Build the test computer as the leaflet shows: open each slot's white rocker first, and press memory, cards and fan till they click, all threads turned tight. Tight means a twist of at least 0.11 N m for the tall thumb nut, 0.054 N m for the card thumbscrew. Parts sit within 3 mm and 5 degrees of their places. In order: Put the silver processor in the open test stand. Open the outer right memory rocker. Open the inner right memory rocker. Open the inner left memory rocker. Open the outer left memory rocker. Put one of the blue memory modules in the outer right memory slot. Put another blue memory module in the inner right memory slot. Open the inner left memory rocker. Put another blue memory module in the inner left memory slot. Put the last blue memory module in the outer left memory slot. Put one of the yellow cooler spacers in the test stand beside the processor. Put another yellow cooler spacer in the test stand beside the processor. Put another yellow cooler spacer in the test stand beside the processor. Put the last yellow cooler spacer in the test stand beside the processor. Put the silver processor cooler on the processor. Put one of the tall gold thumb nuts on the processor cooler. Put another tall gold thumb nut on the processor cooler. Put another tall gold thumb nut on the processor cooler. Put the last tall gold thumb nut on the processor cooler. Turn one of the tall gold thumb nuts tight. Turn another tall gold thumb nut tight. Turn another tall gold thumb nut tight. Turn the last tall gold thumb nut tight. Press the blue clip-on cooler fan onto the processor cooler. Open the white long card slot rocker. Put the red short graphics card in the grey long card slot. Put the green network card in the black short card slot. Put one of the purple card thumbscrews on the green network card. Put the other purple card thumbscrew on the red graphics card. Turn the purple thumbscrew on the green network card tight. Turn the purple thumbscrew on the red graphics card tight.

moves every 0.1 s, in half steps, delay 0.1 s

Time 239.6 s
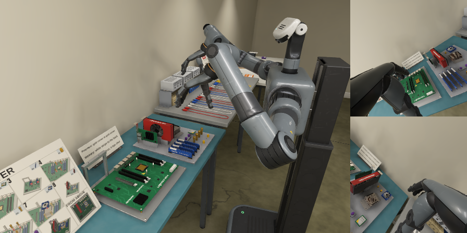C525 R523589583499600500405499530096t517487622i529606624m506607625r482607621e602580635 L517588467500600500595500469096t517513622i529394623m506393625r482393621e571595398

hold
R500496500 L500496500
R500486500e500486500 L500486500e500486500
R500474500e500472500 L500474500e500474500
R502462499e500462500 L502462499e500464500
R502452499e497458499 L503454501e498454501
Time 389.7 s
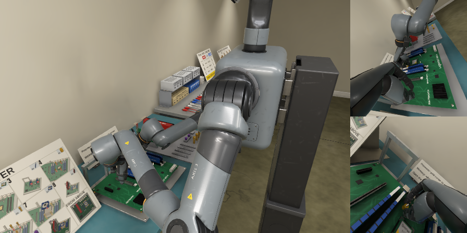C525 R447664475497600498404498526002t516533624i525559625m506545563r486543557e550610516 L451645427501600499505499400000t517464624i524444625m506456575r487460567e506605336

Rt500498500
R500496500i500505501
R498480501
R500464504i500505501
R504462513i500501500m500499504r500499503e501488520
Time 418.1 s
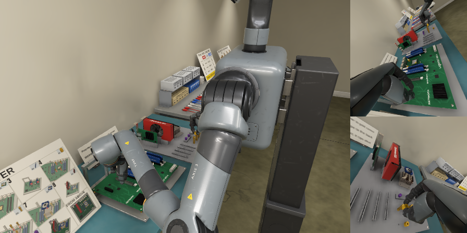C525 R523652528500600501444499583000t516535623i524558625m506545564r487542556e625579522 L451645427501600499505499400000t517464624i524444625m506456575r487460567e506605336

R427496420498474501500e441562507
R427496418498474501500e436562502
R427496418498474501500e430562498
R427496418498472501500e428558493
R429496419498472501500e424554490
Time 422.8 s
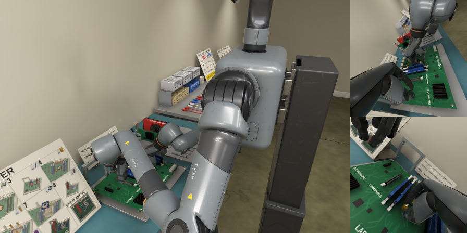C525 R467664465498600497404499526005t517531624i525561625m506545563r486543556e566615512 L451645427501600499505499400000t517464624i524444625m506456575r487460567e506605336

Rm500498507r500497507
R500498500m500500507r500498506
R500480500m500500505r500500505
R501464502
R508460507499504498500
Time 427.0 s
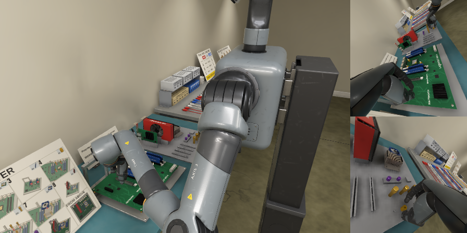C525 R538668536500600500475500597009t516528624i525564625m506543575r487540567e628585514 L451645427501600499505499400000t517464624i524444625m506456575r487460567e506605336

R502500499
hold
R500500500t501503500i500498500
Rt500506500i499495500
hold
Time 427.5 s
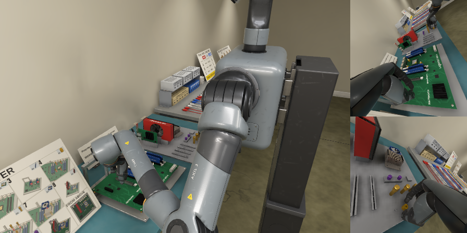C525 R538669536500600500475500597009t517529624i525564625m506543575r487540567e628585514 L451645427501600499505499400000t517464624i524444625m506456575r487460567e506605336

Rt500505500i500495500
Rt500504500i499495500
Rt500501500i500499500
Rt501505498i500495498m500500499r500500499
Rt501508497i499493496m500500497r500500497
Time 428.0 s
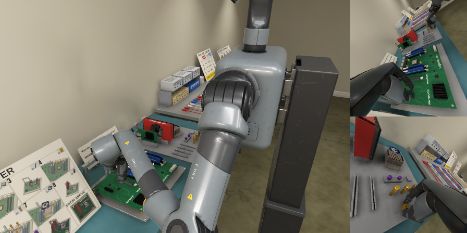C525 R538669536500600500475500597001t516534624i525559626m506543575r487540567e628585514 L451645427501600499505499400000t517464624i524444625m506456575r487460567e506605336

hold
R500494500t501508498i499492498m500500497r500500497
R500486500m500500497r500500497
R500482500m500500497r500500497
R500484500t502507498i499492497m500500497r500500497
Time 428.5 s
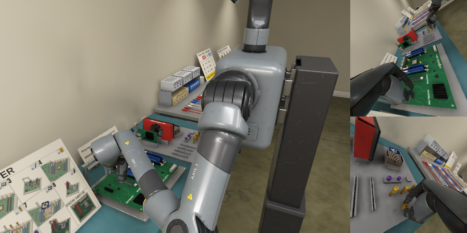C525 R538668536500600500474500597000t516535623i524558625m506544571r487540563e628585514 L451645427501600499505499400000t517464624i524444625m506456575r487460567e506605336

R500490500
Rm500500497r500501497
hold
Rm500500497r500501498
hold
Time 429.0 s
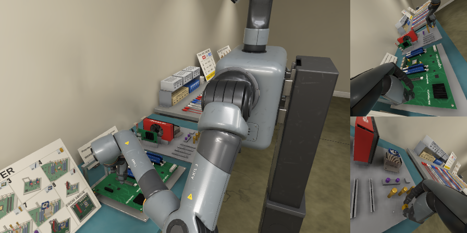C525 R538665536500600500475500597000t516535623i524557625m506544566r487541558e629584514 L451645427501600499505499400000t517464624i524444625m506456575r487460567e506605336

Rt503508498m500501498r500501499
hold
hold
R496482497
R494466492500498500500e502486508
R489464487500496500500e498488510
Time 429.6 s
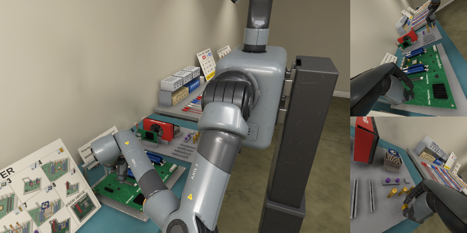C525 R537664536499600500475500597000t516535623i524558625m506545564r486542557e629583514 L451645427501600499505499400000t517464624i524444625m506456575r487460567e506605336

R483468484500496500500e495500507
R473472477500496500500e489512505
R471474472500496500500e483518506
R464478467500496500500e478528504
R458482460500496500500e470538501
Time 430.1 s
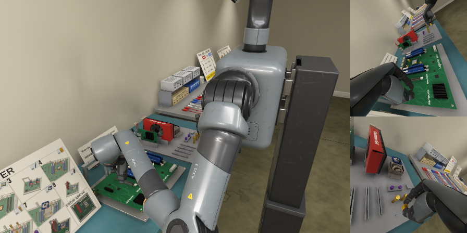C525 R532655531499600500471500596000t516535623i524558625m506545564r486542557e627584516 L451645427501600499505499400000t517464624i524444625m506456575r487460567e506605336

R450486453500494500500e458548500
R442488444500492500500e448558499
R434490437498492501500e437566493
R427494433498492501500e425568488
R424494430500492500500e418566482
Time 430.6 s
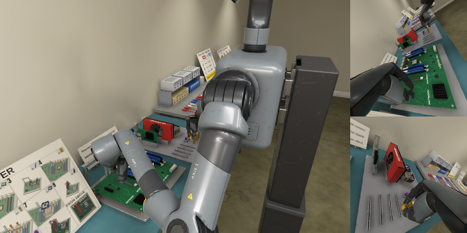C525 R517651517499600500465500594000t516535623i524558625m506545564r486542557e615598516 L451645427501600499505499400000t517464624i524444625m506456575r487460567e506605336

R423494429501492502500e414560479
R425494428499492503500e413552476
R425494428498492501500e411546472
R425496428498490501500e409538469
R426496429498490501500e413530467
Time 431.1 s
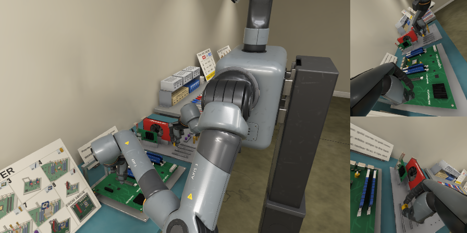C525 R496649497498600500459499591000t516535623i524558625m506545564r486542557e591614510 L451645427501600499505499400000t517464624i524444625m506456575r487460567e506605336

R428498435498492501500e419522466
R435500440500494500500e426514467
R450504451501494502500
R465508464499494503500
R475516476
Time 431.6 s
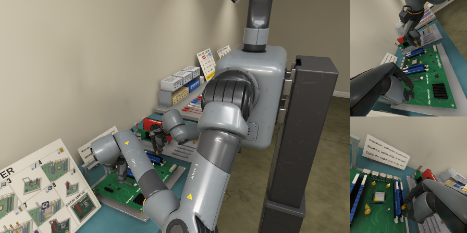C525 R478649480498600501452498588000t516535623i524558625m506545564r486542557e569619501 L450645427501600499505499400000t517464624i524444625m506456575r487460567e506605336

R483522484
R492526493
R499526498
R500518500500498500500
hold
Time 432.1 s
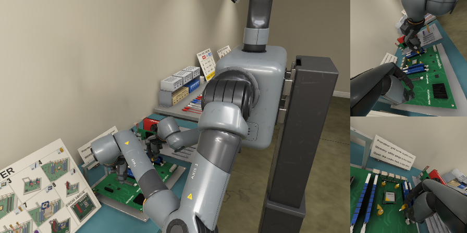C525 R474655476497600500451499587000t516535623i524558625m506545564r486542557e566620498 L451645427501600499505499400000t517464624i524444625m506456575r487460567e506605336

hold
hold
hold
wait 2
R501508502
R501514502501500502500
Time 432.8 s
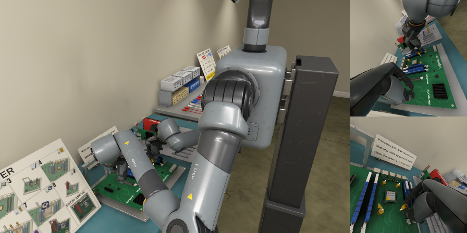C525 R474656476497600500450498587000t516535623i524558625m506545564r486542557e567620499 L451645427501600499505499400000t517464624i524444625m506456575r487460567e506605336

R500516500
R500514500
R500510500
hold
hold
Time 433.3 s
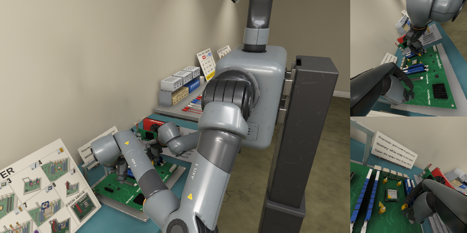C525 R474660477497600501450498587000t516535623i524558625m506545564r486542557e567620499 L451645427501600499505499400000t517464624i524444625m506456575r487460567e506605336

hold
R500508500
R500518500
R500522500e498498505
R500520500
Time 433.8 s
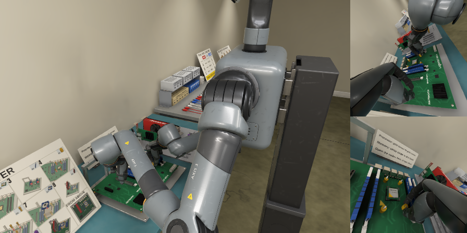C525 R474662477497600501450498587000t516535623i524558625m506545564r486542557e568620499 L451645427501600499505499400000t517464624i524444625m506456575r487460567e506605336

R501512502
hold
hold
Rt501504499i500496499
Rt499500500i500499500
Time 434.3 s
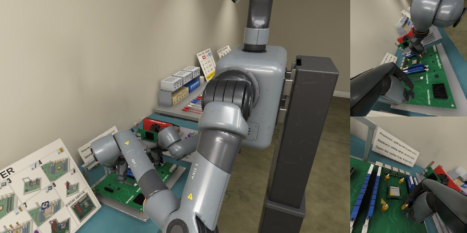C525 R474664477496600501450498587000t516535623i524558625m506545564r486542557e567620499 L451645427501600499505499400000t517464624i524444625m506456575r487460567e506605336

Rt500499500i500501500
Rt500498500i500502500
Rt500498500i500502500
Rt500497500i500503500
hold
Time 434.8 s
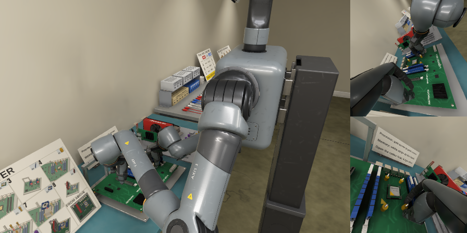C525 R474664477497600501450498587004t516532624i525560625m506545564r486542557e567620499 L451645427501600499505499400000t517464624i524444625m506456575r487460567e506605336

hold
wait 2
R500492500
R500474500
R500458500t501500500m500500502r500499502
R499452498m500500506r500499505
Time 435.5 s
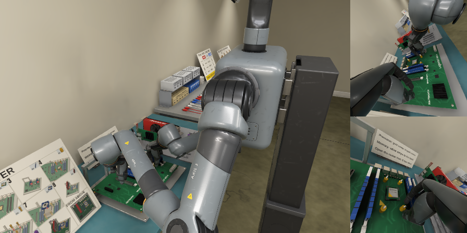C525 R474661477497600501450498587007t516530624i525562625m506545564r486542557e567620499 L451645427501600499505499400000t517464624i524444625m506456575r487460567e506605336

R499454498i500501500m500498507r500499505
R500460500m500499507r500499506
R500474500m500500505r500499505
R500488500m500501504
Rr500500502
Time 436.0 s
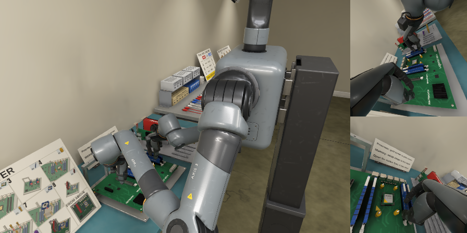C525 R474651477497600501450498587007t517530624i525563625m506543573r487540565e566620499 L451645427501600499505499400000t517464624i524444625m506456575r487460567e506605336

R500500500
hold
Rt500499500i500502500m500500501
Rt500490502i501513503m500501512
Rt500475502i502526502m500512532
Rt500464499i503536498m500542545
Rt500467497i503529496m500555537
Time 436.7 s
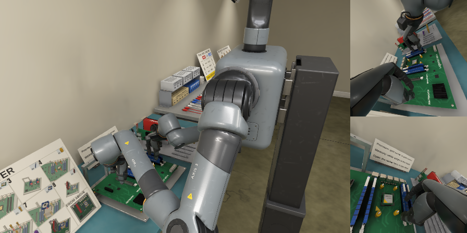C525 R474651477497600501450498587024t517520625i526576628m506545589r487540566e566620499 L451645427501600499505499400000t517464624i524444625m506456575r487460567e506605336

Ri502518496m500549517
Rm500527502
Rm500512499
hold
R501490502t500504501i499490501m500494500
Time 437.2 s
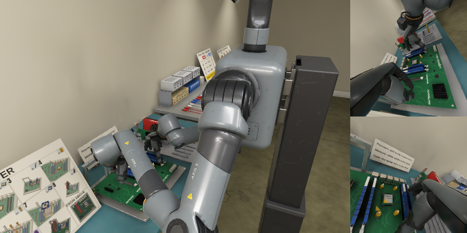C525 R474651477497600501450498587096t517488622i529606623m506605625r487540566e566620499 L451645427501600499505499400000t517464624i524444625m506456575r487460567e506605336

R502474508500498500500t500510502i499485502m500488500e495496512
R503464514500496500500i499491501m500489500
R506464522500494500500t500507501i500495500m500495500
R509468531500494500500t500504500i500498500m500495500
R509474538499494498500
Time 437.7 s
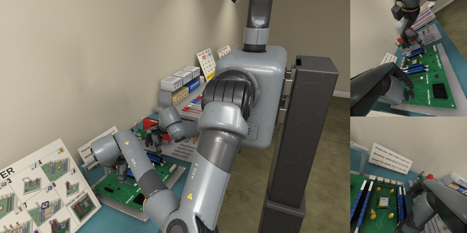C525 R475644479496600501448498585080t517497624i528593625m506595625r487540566e566619502 L451645427501600499505499400000t517464624i524444625m506456575r487460567e506605336

R511478546501494497500t500503500i500499500
R512480556502494499500t500499500i500501500m500500499
R515484568500492500500t500504500i500498500m500498500r500500499e535482545
R519488580500490500500t500501500i500499500m500499500r500500501e545476551
R523492589500490500500i500500499r500500501e555472549
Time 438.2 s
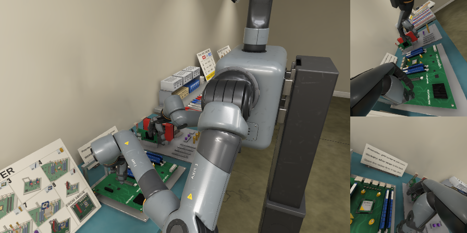C525 R478638494497600500442498582075t517500624i528592625m506592624r487540566e573616510 L451645427501600499505499400000t517464624i524444625m506456575r487460567e506605336

R523494598500488500500t500504500i500498500m500497500r500500499e561466548
R524494604502488499500t500499500i500501500m500500501r500499500e563460547
R527494605502488499500t500500499m500501500r500499500e560456542
R526496603500488500500i500501500r500500501e558454536
R524496604500488500500
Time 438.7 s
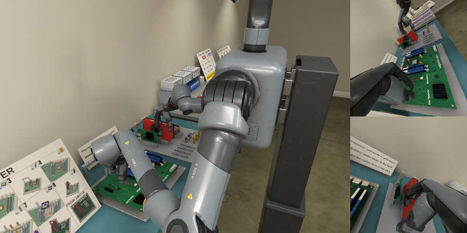C525 R485637520498600500433499575071t517503624i528591625m506590625r487540567e589606523 L451645427501600499505499400000t517464624i524444625m506456575r487460567e506605336

R523496598502490499500
R522500585502490499500
R518504574500492500500
R515510564500494500500
R514514556500494500500
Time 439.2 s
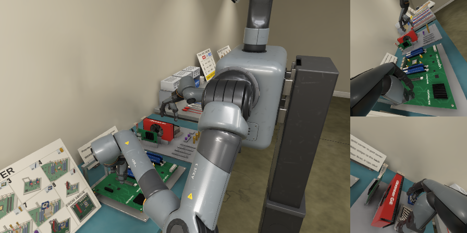C525 R491637545499600500426500567072t517502623i528591625m506591625r487540567e601596530 L451645427501600499505499400000t517464624i524444625m506456575r487460567e506605336

R512520548500494500500
R511524541502494499500
R508528534502494499500
R505532529500496500500
R504538522500496500500e501498502
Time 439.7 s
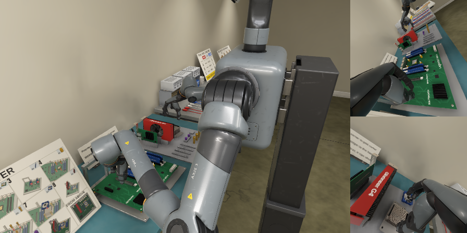C525 R494643558500600500422500563072t517502623i528591625m506591625r487540567e603592531 L451645427501600499505499400000t517464624i524444625m506456575r487460567e506605336

R504542513500494500500
R504544507
R501536502500498500500
hold
hold
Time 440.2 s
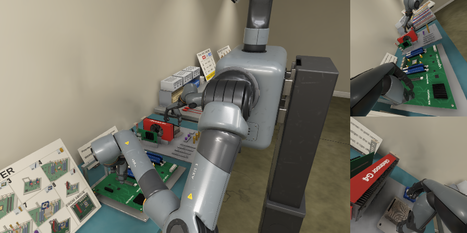C525 R495653561500600500420501560072t517502623i528591625m506591625r487540567e603593530 L451645427501600499505499400000t517464624i524444625m506456575r487460567e506605336

R500500500
hold
hold
R500516500
R500530500
R500534500501500502500
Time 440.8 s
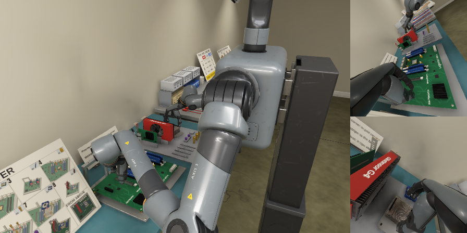C525 R495656561501600500420501560072t517502623i528591625m506591625r487540567e602594530 L451645427501600499505499400000t517464624i524444625m506456575r487460567e506605336

R502530499
R502528499
R500524500
hold
R500504500
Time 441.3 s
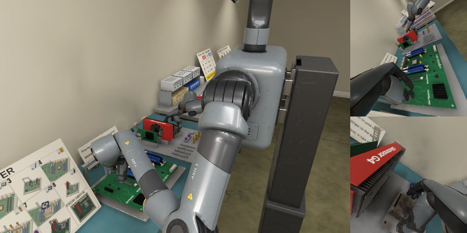C525 R494664561500600500420500560072t517502623i528591625m506591625r487540567e601598527 L451645427501600499505499400000t517464624i524444625m506456575r487460567e506605336

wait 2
Rt500505501i500498500m500497500
Rt500507501i500495500m500495500
Rm500495500
Rt500504500i500495500m500495500
Ri500495500m500495500
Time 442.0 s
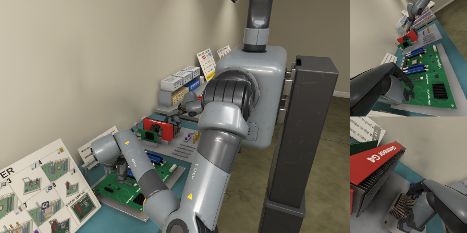C525 R494664561500600500420500560062t517508624i527587625m506587625r487540567e601598527 L451645427501600499505499400000t517464624i524444625m506456575r487460567e506605336

Rt500502500i500495500m500495500
Rt500503500i500495500m500495500
Rt500503500i500495500m500495500
Rt500499500i500495500m500499500
Rt500507499i500497499m500496499r500500499
Rt501517498i500494499m500493498r500500497
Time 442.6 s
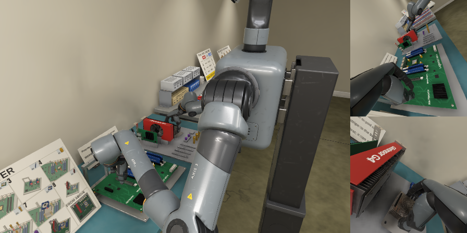C525 R494664561500600500420500560054t517509624i527579625m506580625r487540567e601598527 L451645427501600499505499400000t517464624i524444625m506456575r487460567e506605336

Rt502526496i499490499m500489497
R500498500t502524497r500500497
R500492500t501525496i499487498m500487497r500500497
R500484500r500500497
R500480500r500500497
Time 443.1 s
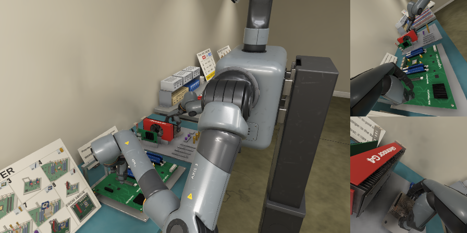C525 R495663561500600500420500560050t517512624i526579625m506579624r487540562e601598527 L451645427501600499505499400000t517464624i524444625m506456575r487460567e506605336

R500482500t502525496r500500497
R500486500
Rt503525496r500501497
hold
hold
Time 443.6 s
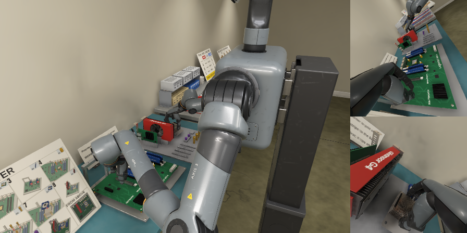C525 R494660561500600500420500560050t516512624i526579624m506579624r487541558e602597528 L451645427501600499505499400000t517464624i524444625m506456575r487460567e506605336

Rr500501499
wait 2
R500468500
R500440500500498500500
R498430496
R499434494500498500500e509468522
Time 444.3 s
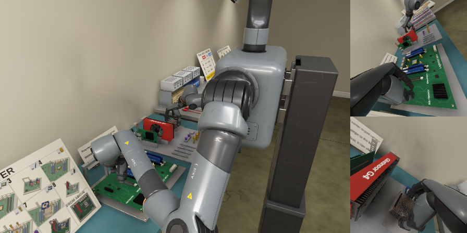C525 R495652562500600500419500559050t517512624i526579624m506579624r487542557e603594530 L451645427501600499505499400000t517464624i524444625m506456575r487460567e506605336

R497442490500498500500
R496452487499498498500
R491458482499498498500
R489460477500498500500
R487464469500498500500
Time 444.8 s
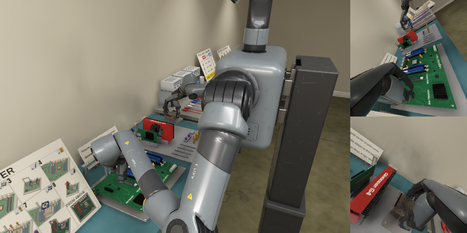C525 R493639558500600500418500558050t517512624i526579624m506579624r487542557e604588534 L451645427501600499505499400000t517464624i524444625m506456575r487460567e506605336

R486466462500498500500
R483472457500498500500
R481480452500498500500
R477484444500496500500
R476488436
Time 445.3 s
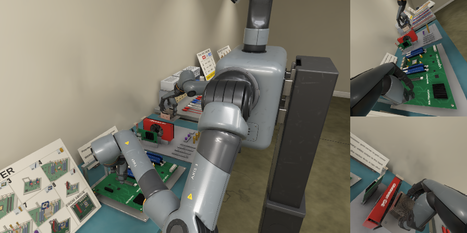C525 R489631547500600500417500556050t517512624i526579624m506579624r487542557e601589535 L451645427501600499505499400000t517464624i524444625m506456575r487460567e506605336

R470492425498498501500
R465494415498496501500
R463496407500496500500
R461498401500496500500
R460500399500496500500e432532484
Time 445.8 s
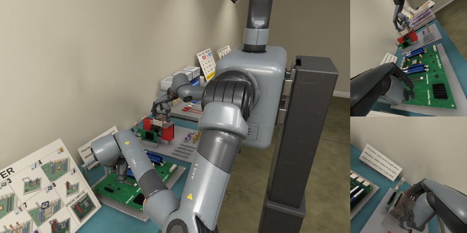C525 R480630524500600500416500554050t517512624i526579624m506579624r487542557e590597533 L451645427501600499505499400000t517464624i524444625m506456575r487460567e506605336

R460500399498494501500e429530481
R461500401e428532475
R462500405500496500500
R468502416500496500500
R471504427498496501500
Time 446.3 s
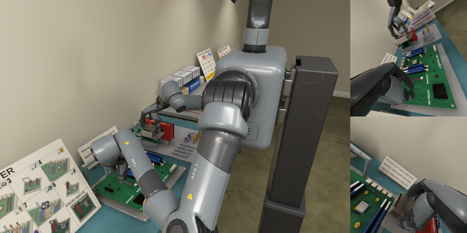C525 R469630497499600500413499550050t517512624i526579624m506579624r487542557e570606527 L451645427501600499505499400000t517464624i524444625m506456575r487460567e506605336

R476508436
R480514445500498500500
R482520453500496500500
R484522459
R487528464e481504485
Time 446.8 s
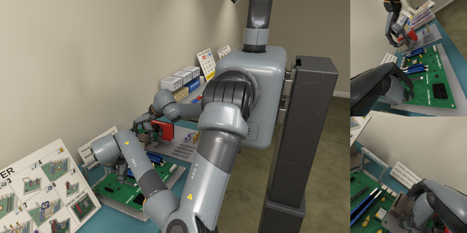C525 R463635482499600500412499548050t517512624i526579624m506579624r487542557e559610519 L451645427501600499505499400000t517464624i524444625m506456575r487460567e506605336

R489532472
R492534479498498501500
R495538485
R497540490500498500500
R499540494500498500500
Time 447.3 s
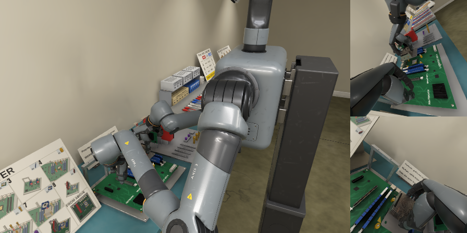C525 R460645475500600500412500547050t517512624i526579624m506579624r487542557e556612515 L451645427501600499505499400000t517464624i524444625m506456575r487460567e506605336

R501534497
R500528500
R500516500
hold
hold
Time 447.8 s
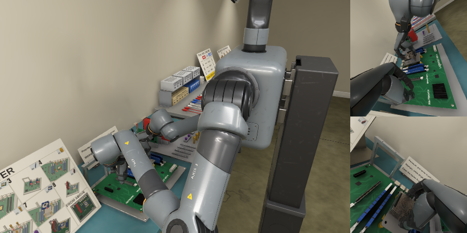C525 R460652475500600500411500546050t517512624i526579624m506579624r487542557e558613514 L451645427501600499505499400000t517464624i524444625m506456575r487460567e506605336

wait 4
R503506501
R503512501498498501500
R502514499
R500512500
hold
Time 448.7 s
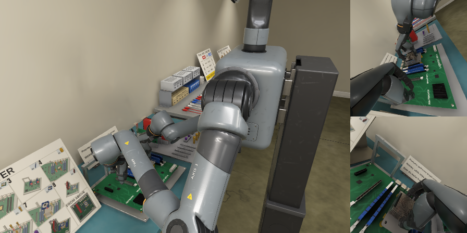C525 R460654475499600499411500545050t517512624i526579624m506579624r487542557e559613514 L451645427501600499505499400000t517464624i524444625m506456575r487460567e506605336

hold
R500498500
hold
hold
R500506500e495496504
R500512500
